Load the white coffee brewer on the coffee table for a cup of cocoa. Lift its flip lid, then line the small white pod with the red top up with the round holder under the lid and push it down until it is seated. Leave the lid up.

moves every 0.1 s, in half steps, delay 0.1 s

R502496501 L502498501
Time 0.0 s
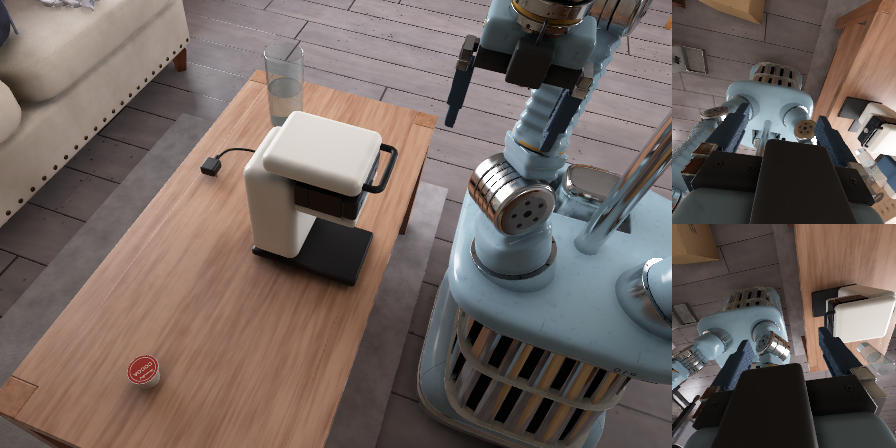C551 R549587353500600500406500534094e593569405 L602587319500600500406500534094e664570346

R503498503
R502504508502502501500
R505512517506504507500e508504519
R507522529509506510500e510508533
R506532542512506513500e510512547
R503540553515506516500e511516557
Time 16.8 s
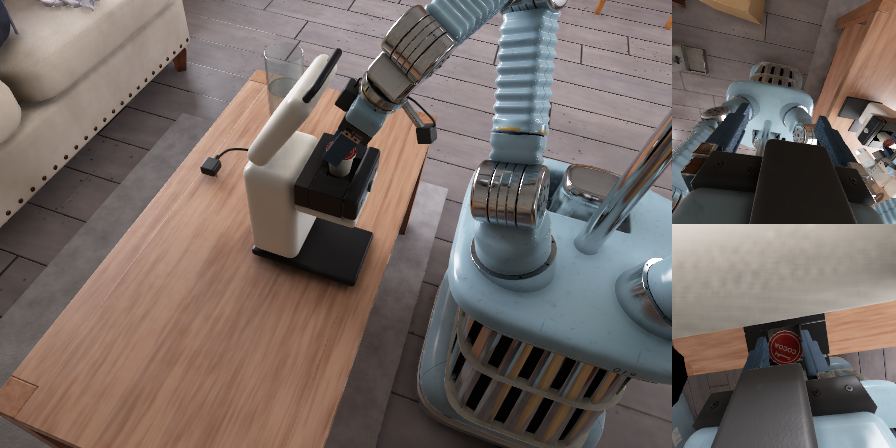C551 R507636395460591514533500594046e584587445 L602587319500600500406500534094e664570346

R502528501
R502516501
hold
hold
hold
R500496500500502500510
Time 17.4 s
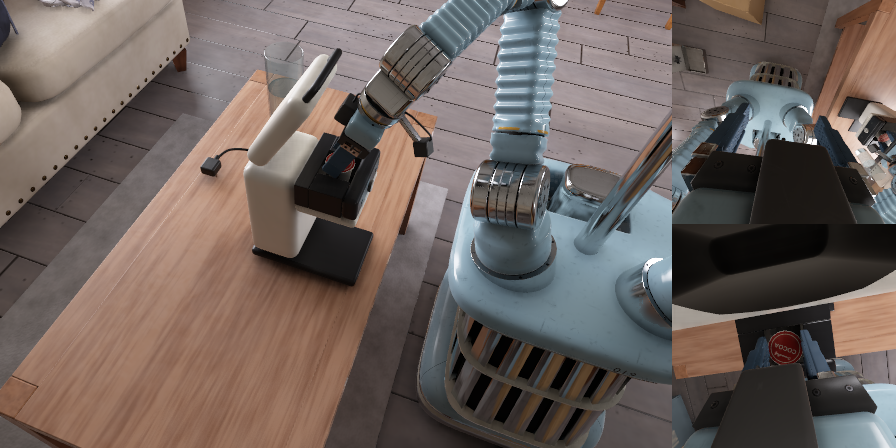C551 R507642395460591514533500594046e584587445 L602587319500600500406500534094e664570346

R500498500500502500507
hold
hold
hold
R502496501
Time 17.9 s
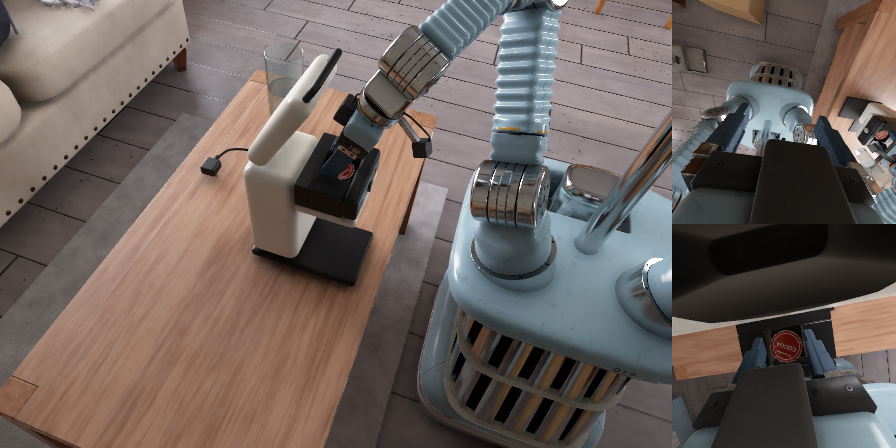C551 R506642395460591514534500594056e584586445 L602587319500600500406500534094e664570346

hold
hold
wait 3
R502496499500500500465
hold
hold
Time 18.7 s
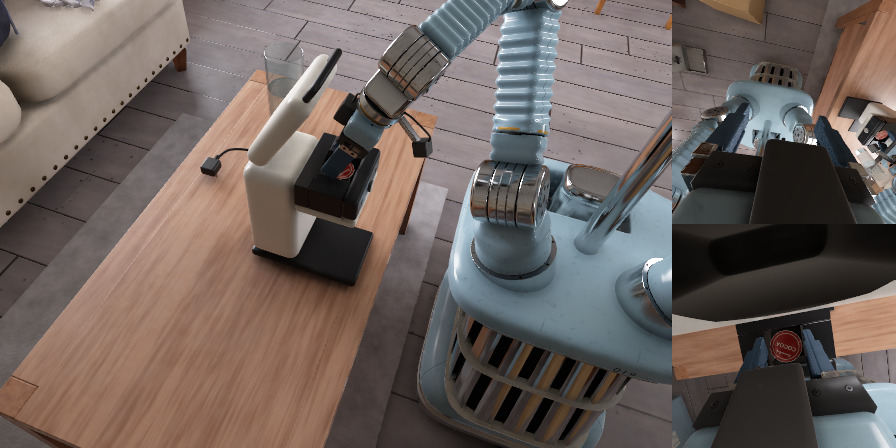C551 R506642395460591514534500594044e584586445 L602587319500600500406500534094e664570346

hold
hold
hold
R502500501
R501508502
R499512502
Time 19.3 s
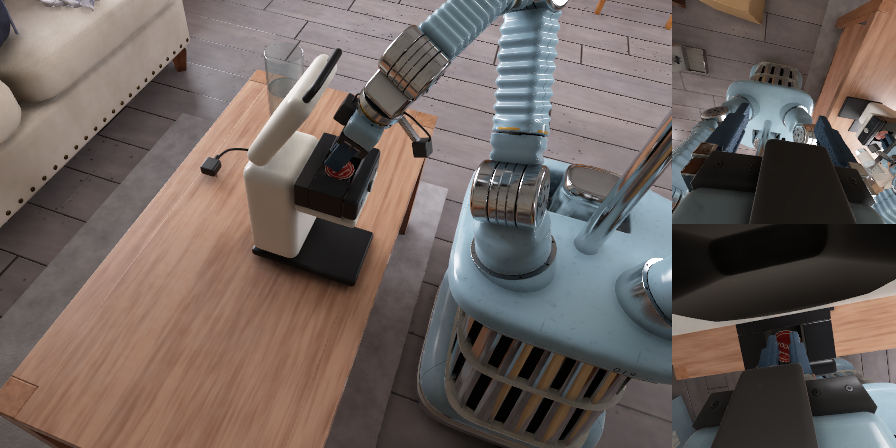C551 R506642395460591514534500594018e584586445 L602587319500600500406500534094e664570346

R498510501
R500504500
hold
R500496500
R500486500
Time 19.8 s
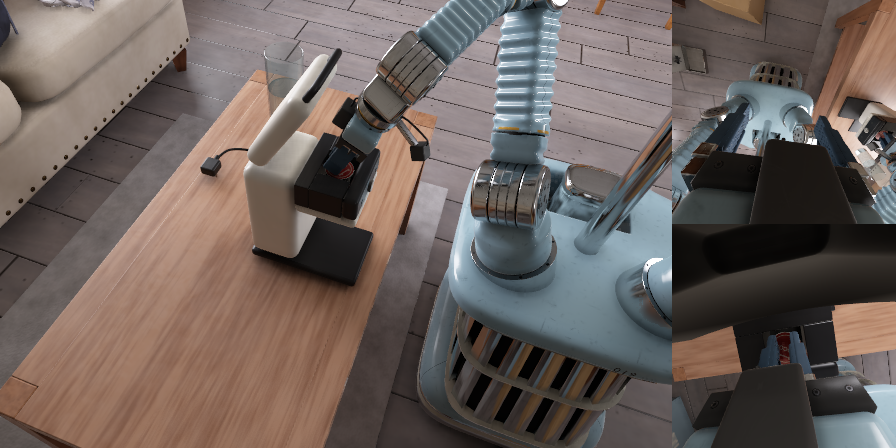C551 R506644395460591514534500594018e584586445 L602587319500600500406500534094e664570346

R504470499e500506506
R508458498e500506508
R508464500
R506478500
hold
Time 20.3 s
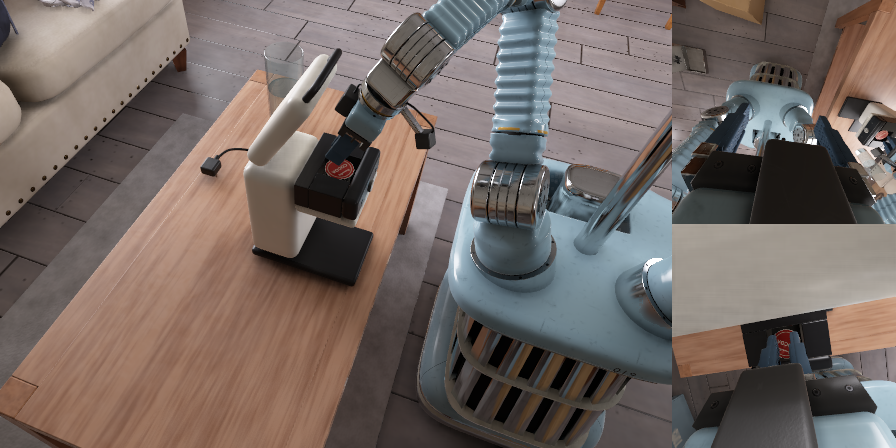C551 R507637395460591514534500594018e584587446 L602587319500600500406500534094e664570346

R502496499
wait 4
R502498499
hold
hold
hold
R512480499500500500540
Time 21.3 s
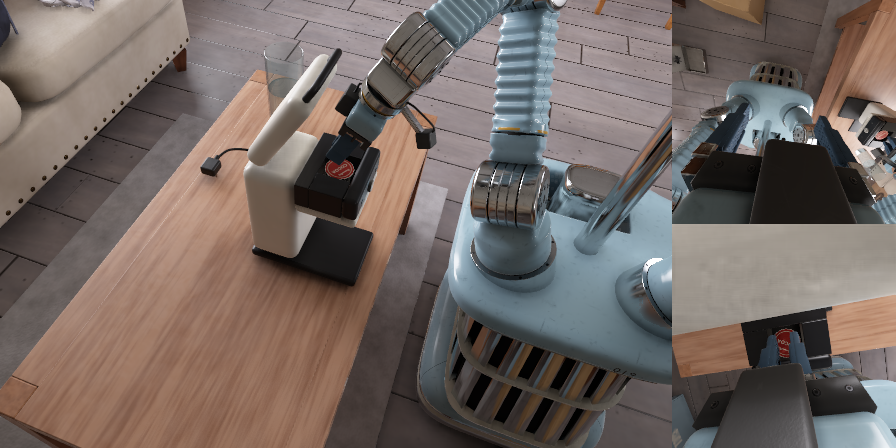C551 R507637395460591514534500594018e584587445 L602587319500600500406500534094e664570346

R525458493500500500540
R542436486499500502540
R553426482500500500540
R559424481500500500539
R555430482
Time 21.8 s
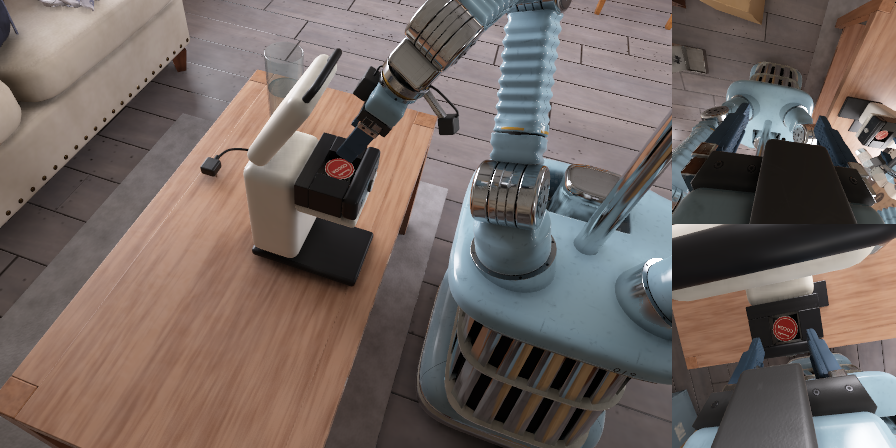C551 R514627393460590514534500594069e587587446 L602587319500600500406500534094e664570346

R544444487
R531460491
R517478495e496498499
hold
hold
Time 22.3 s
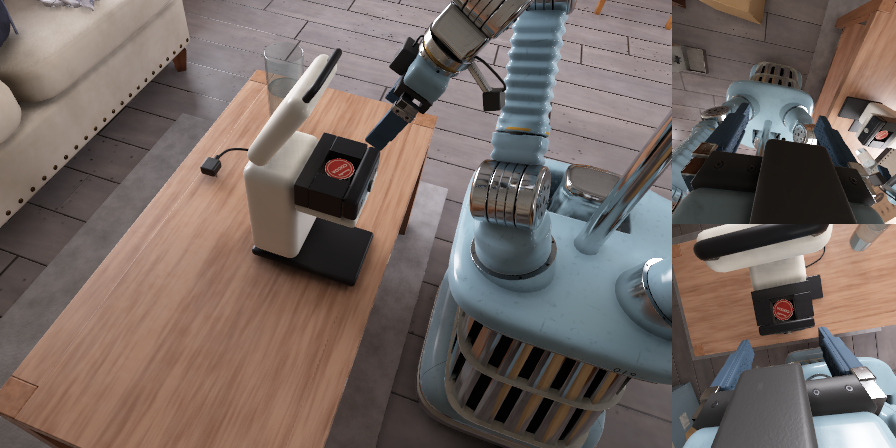C551 R524615389460591514534500594094e589586444 L602587319500600500406500534094e664570346

hold
hold
hold
hold
hold
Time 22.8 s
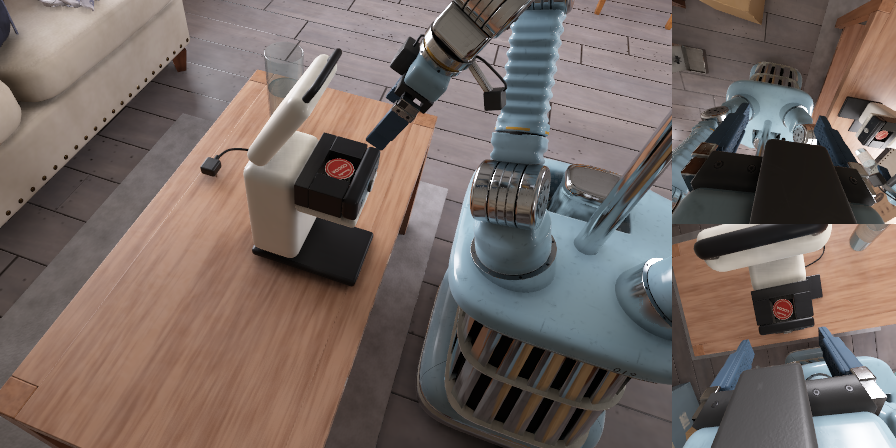C551 R524615389460591514534500594094e588586444 L602587319500600500406500534094e664570346

hold
hold
hold
hold
hold
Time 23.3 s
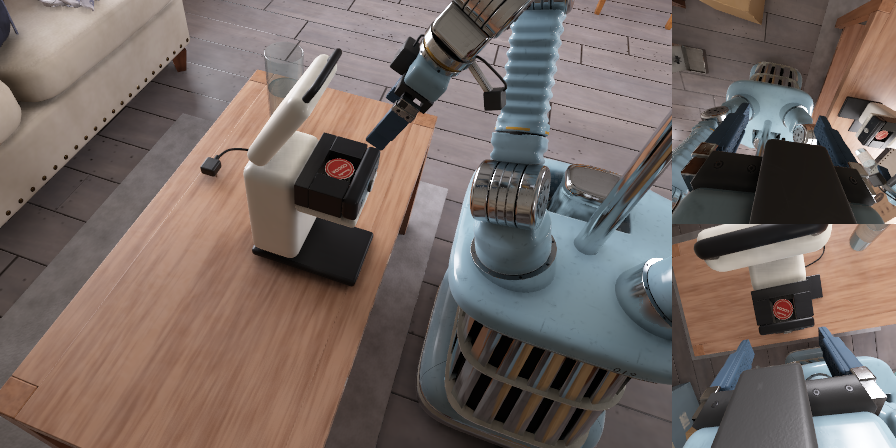C551 R524615389460591514534500594094e588586444 L602587319500600500406500534094e664570346

done
